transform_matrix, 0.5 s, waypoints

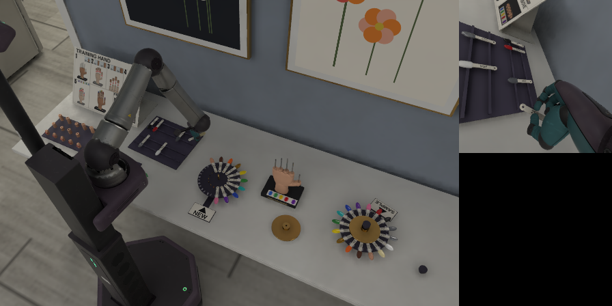R 523 10 80, 3 -2 -100, 55 84 0, 1, tips 18 35 106, 19 56 108, 7 45 63, -10 43 56, -22 42 51. Base. Camera -384 -880 1501, 50 39 -78, 57 -82 -4
matrix: -0.836 0.548 0.032 0.523 0.547 0.837 -0.016 0.010 -0.035 0.004 -0.999 0.080; gripper: 0.001; thumb: 0.018 0.035 0.106; index: 0.019 0.056 0.108; middle: 0.007 0.045 0.063; ring: -0.010 0.043 0.056; little: -0.022 0.042 0.051
base: 0.000 0.000 0.000

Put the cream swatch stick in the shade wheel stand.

matrix: -0.929 -0.368 0.031 0.484 -0.368 0.930 0.014 -0.065 -0.034 0.002 -0.999 0.077; gripper: 0.000; thumb: 0.018 0.039 0.104; index: 0.020 0.052 0.106; middle: 0.007 0.044 0.063; ring: -0.010 0.044 0.056
